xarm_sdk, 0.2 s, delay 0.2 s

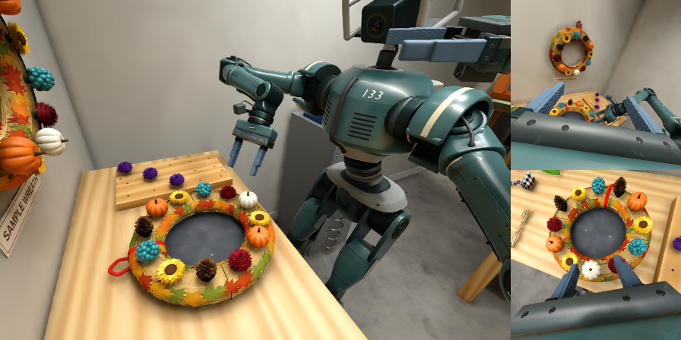R 415 -50 155, 49 28 -83, 49 -87 0, 63. L 309 218 471, 71 -70 -7, -70 -71 12, 110. Base. Camera 649 443 473, -42 -75 -51, -89 46 5
right.set_servo_cartesian([415.5, -50.3, 154.5, 179.7, -34.3, 29.7])
right.set_gripper_position(485)
left.set_servo_cartesian([308.9, 218.2, 470.6, 121.0, -82.3, 14.3])
left.set_gripper_position(850)
base.move(0.0, 0.0, 0.0)

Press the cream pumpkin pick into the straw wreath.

right.set_servo_cartesian([448.6, -119.4, 202.1, 180.0, -33.7, 29.5])
left.set_servo_cartesian([309.0, 218.0, 470.5, 121.2, -82.3, 14.1])
base.move(0.1, 0.0, 0.0)
